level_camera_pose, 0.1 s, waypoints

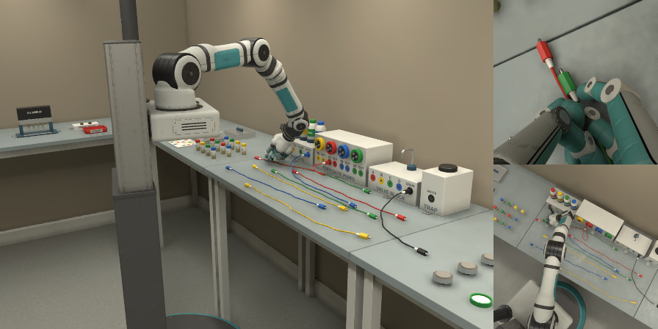R 96 563 2073, -45 77 46, 53 64 -55, 19, tips 0 30 94, 15 -5 146, -3 -8 130, 7 -13 112, -15 -5 147. Base. Camera 578, -1 27 96, 100 3 0
R524641768455577546553564445019t500500500i500500500m500500500r500500500l500500500 B500500500

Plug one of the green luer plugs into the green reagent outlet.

R523641769455577546553564445023t500499506m495497494r503499495
